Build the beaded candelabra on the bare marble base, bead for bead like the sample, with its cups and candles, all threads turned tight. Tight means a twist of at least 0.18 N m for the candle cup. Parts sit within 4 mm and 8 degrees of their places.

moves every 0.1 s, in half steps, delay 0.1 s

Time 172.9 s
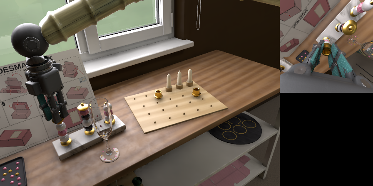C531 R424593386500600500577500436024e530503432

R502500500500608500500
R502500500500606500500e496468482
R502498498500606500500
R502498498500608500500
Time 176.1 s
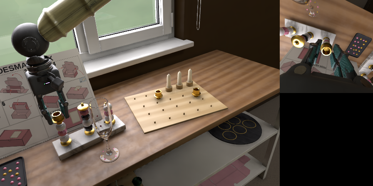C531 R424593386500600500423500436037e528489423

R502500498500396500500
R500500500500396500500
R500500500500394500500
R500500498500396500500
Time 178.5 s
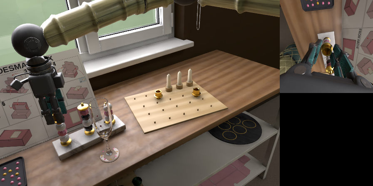C531 R424593386500600500486500599034e531517437

hold
hold
hold
R502498498500530500500
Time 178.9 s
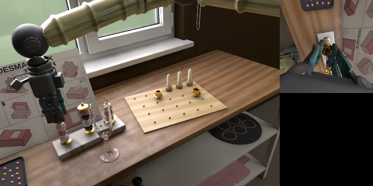C531 R424593387500600500486500599024e531517437

R502498498500570500500
R502498498502594500500
R502498498502600500500
R500498498500602500500
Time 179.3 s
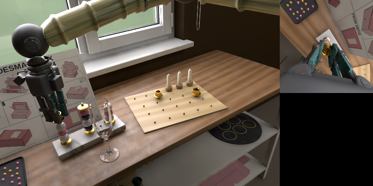C531 R424593386500600500539500592024e531515437

R500498498500600500500
R502498498502600500500
R502498498502604500500
R502498498502604500500e497472488
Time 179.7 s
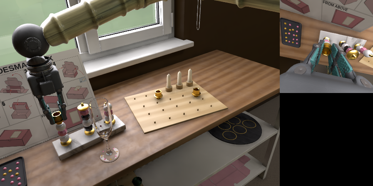C531 R424593386499600500595501530024e531510435

R500498498500606500500
R502498498500606500500
R502498498500606500500
R500498498500604500500
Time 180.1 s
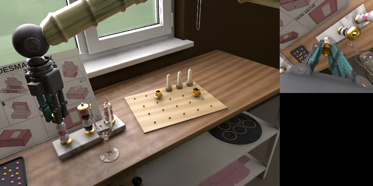C531 R424593386499600500592501462024e531506434

R500498498500604500500
R502498500500606500500
R502498500500604500500
R502498500500604500500e496468482
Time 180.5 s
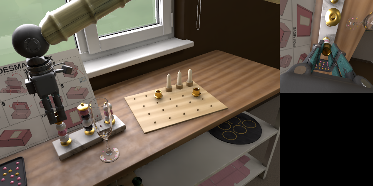C531 R424593386500600500528500404024e530500430

R500498500500606500500
R500498500500606500500
R500496500500604500500
R500496500500604500500
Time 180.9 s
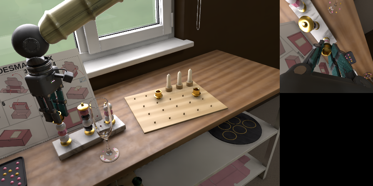C531 R424594386500600500451500413024e529493426

R500496500500606500500
R500496500500604500500e496462472
R500496500500604502500
R500496500500606502500
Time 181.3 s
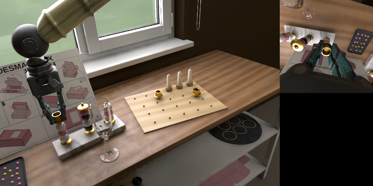C531 R424594386500600500407500464024e528488422

R500496500500606502500
R500496500500604502500
R500494500500604502500
R500494500500586502500
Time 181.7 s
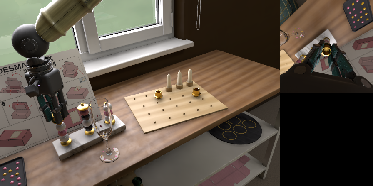C531 R424594386500600500409500542024e527481415

R500494500502544502500
hold
hold
R500494500500500502513
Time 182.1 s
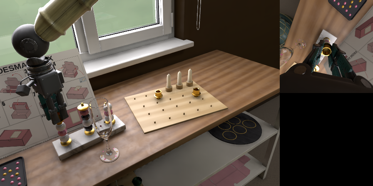C531 R424594386500600500426500567024e526478411

hold
hold
hold
R500502500502494500500e499498494
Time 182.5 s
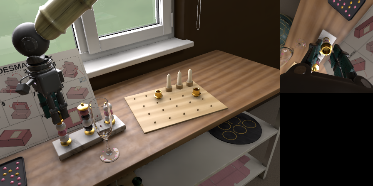C531 R424593386499600500426500567037e526477411

R500500500502460500500e500510508
R502500500500418498500
R502502500500398498500
R500502500500396500500
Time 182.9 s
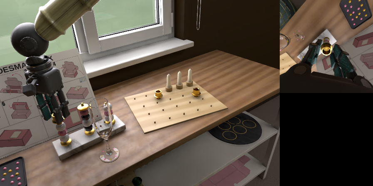C531 R424593386500600500405500531037e527480414

R500500498500396500500
R502500498500396500500e504530528
R500502500500396500500
R500500500500396500500
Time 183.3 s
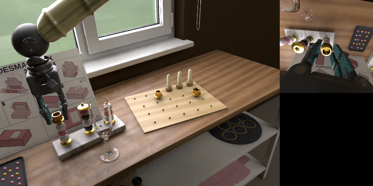C531 R424593386500600501411500454037e528487421

R500500498500394498500
R500500500500394498500
R500502500500396500500
R500500500500398500500
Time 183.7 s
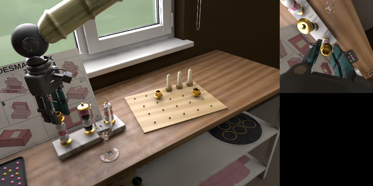C531 R424593386500600500481500402037e529496428

R502500500500396500500
R500500498500396500500
R500500498500394500500
R500500498500394500500
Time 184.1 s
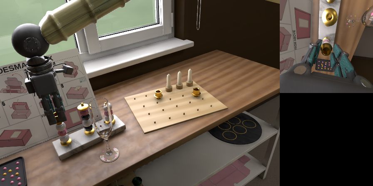C531 R424593386500600500557501418037e530502432

R502500500500396498500
R502500500500396498500
R500500500500396500500e499518506
R500502498500394500500
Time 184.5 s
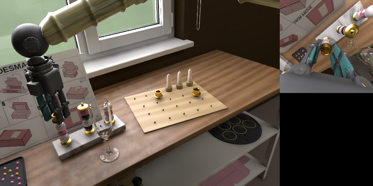C531 R424593386500600500598500482037e531507434

R500500498500394500500
R500500500500396500500
R500500500500398500500
R500500498500400500500
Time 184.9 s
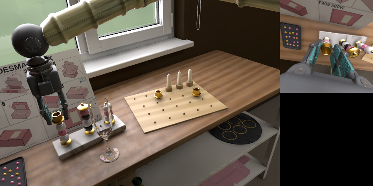C531 R424593386500600500582500558037e531512436

R500500500500400500500
R502500500500400500500
R500500500500400500500
R500500500500400500500
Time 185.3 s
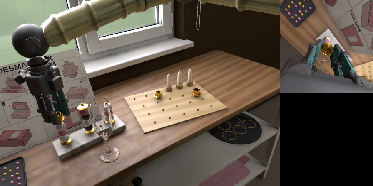C531 R424593386499600500519500598037e531515437

R500500500500426500500
R500498498500468500500
hold
R500500498500500500474
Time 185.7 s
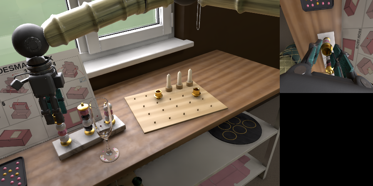C531 R424593386500600500486500599037e531517437

hold
hold
hold
R502500498
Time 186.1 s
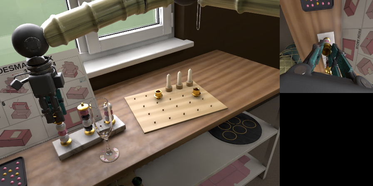C531 R424593387500600500486500599024e531517437

R502500498502526500500
R502500498502568500500
R502500498500594500500
R502500498500600500500
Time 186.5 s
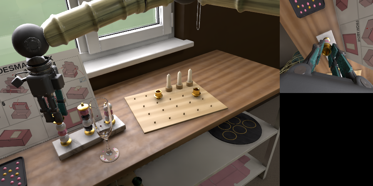C531 R424593387499600500519500598024e531516437

R502500498500600500500
R502500498500602498500
R502500498500606498500
R502498498500606500500
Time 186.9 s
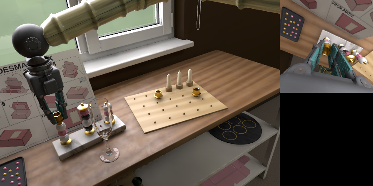C531 R424593387499600500587501549024e531511436

R502498498500606500500
R502498498500606500500
R502498498500606500500
R502498498500606500500
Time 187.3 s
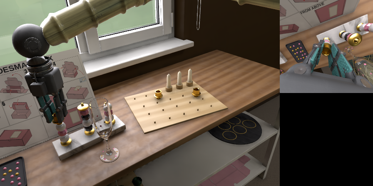C531 R424593387499600500598501482024e531508435

R500498498500606500500
R500498498500604500500e497468484
R500498498500604500500
R500498498500604500500
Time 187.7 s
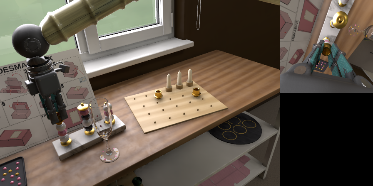C531 R424593386500600500556500417024e530503432

R500498498500606500500
R500498500500604500500
R500498500500594500500
R500496500500574500500
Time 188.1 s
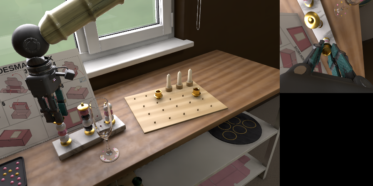C531 R424594386500600500482500402024e529497429

R500496500500560500500
R500496500500554500500
R500496500500552500500
R500496500500552502500
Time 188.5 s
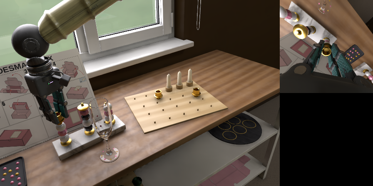C531 R424594386500600500436500423024e529493426

R500496500500554502500
R500496500500554500500
R500498500500490500500
hold
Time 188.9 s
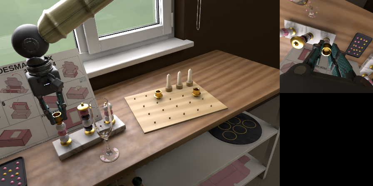C531 R424594386500600500421500439024e528491424

R502500500500486500500
hold
hold
R500498500500518500500
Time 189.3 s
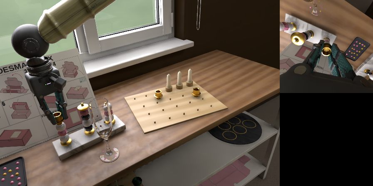C531 R424594386500600500424500435024e529491425

R500498500500534500500
R500498500500528500500
hold
hold
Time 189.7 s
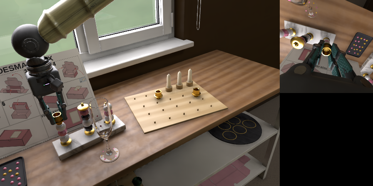C531 R424594386500600500415500447024e528490424

R502498500500504500516
hold
hold
R500500500
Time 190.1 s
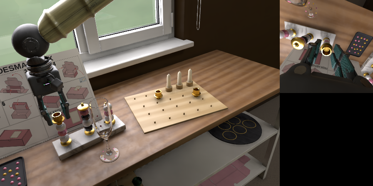C531 R424593386500600500415500448040e528490424

hold
hold
hold
R502476502
R505454505
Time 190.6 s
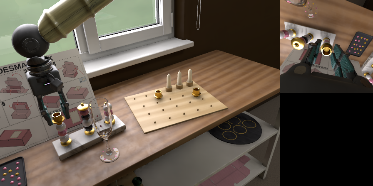C531 R425592386500600500414500448040e529489424

R520446516500496502500
R537452529500490500500
R548470541500480500500
R555492547500468498500
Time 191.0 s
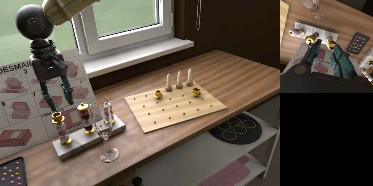C531 R430582391499600500417500444040e535483428

R560502548500464498500
R560506550500464500500
R560508548500464500500
R560510548500464498500
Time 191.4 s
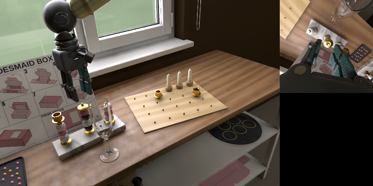C531 R445583403499600500438500421040e550482442

R558512549500464498500
R558514549500464498500
R559514546500464498500
R560516548500464500500
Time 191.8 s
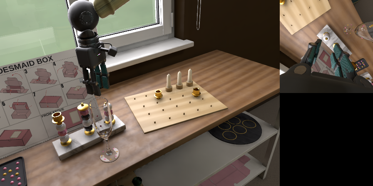C531 R458586414500600500462500407040e562484453

R558518549500464500500
R557520547500464498500
R557522547500464498500
R555524545500464500500
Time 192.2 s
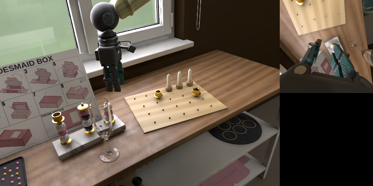C531 R469590423500600500486500401040e572487460

R555526547500464500500
R557526547500464500500
R555528545500464500500
R554530543500464498500
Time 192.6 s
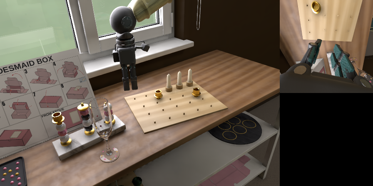C531 R483596435499600500517500401040e588492469

R555532545502464498500
R555532545502464500500
R553532544500464500500
R552534542500466500500
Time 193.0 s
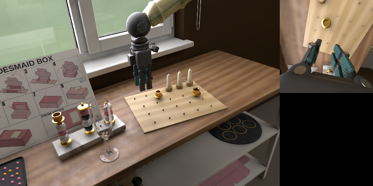C531 R495603445499600500543500410040e600497474

R554540543500476500500
R552540542500490500500
R540536532
R525528519
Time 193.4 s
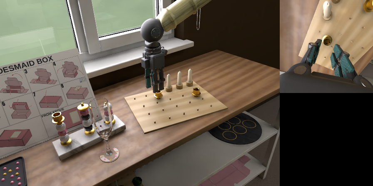C531 R505612453499600500553500415040e611502477

R510516508
hold
hold
hold
hold
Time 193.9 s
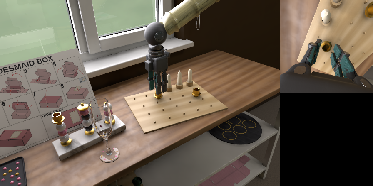C531 R507614455499600500553500415040e612503477

R500512500
R500522500500498498500
R500524498
R500518498
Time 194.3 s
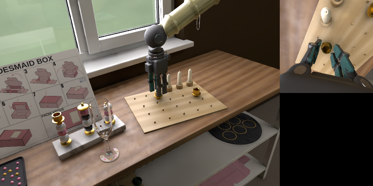C531 R507618455500600499554499416040e610505477

hold
R500502500
R500500500500500500471
hold
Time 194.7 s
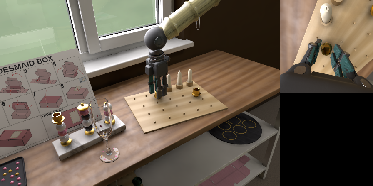C531 R507619455500600499554499416036e610505477

hold
hold
hold
hold
R495478497
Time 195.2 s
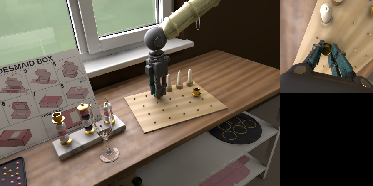C531 R507619455500600499554499416024e610505477

R490458490
R477450478502492500500
R464456467502484500500
R455464463500476500500
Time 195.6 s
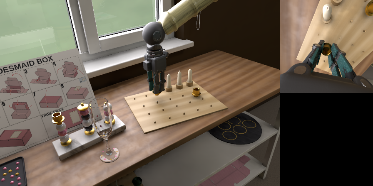C531 R504612453500600500556500417024e609502476

R455470461498468500500
R457474462500464500500
R457474460500464500500e461496490
R455474461500464500500
